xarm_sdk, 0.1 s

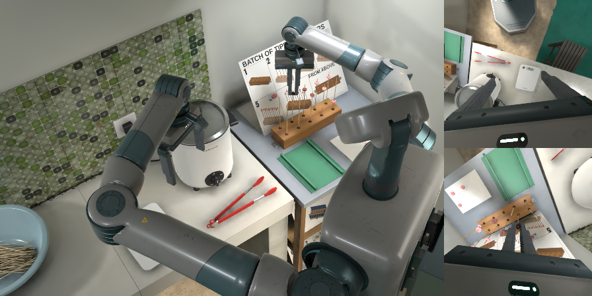R 554 -634 205, 1 0 -100, 88 48 1, 11. L 576 -36 411, 0 0 -100, 0 100 0, 128. Base. Camera -92 690 1518, 41 -54 -74, -85 -53 -8
right.set_servo_cartesian([553.6, -633.9, 204.9, 179.7, 0.4, 118.4])
right.set_gripper_position(75)
left.set_servo_cartesian([576.0, -36.5, 411.3, 179.9, 0.0, -180.0])
left.set_gripper_position(850)
base.move(0.0, 0.0, 0.0)

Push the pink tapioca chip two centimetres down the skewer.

right.set_servo_cartesian([553.0, -633.2, 193.1, 180.0, 0.1, 118.5])
left.set_servo_cartesian([577.1, -37.6, 410.8, 179.9, -0.1, -180.0])
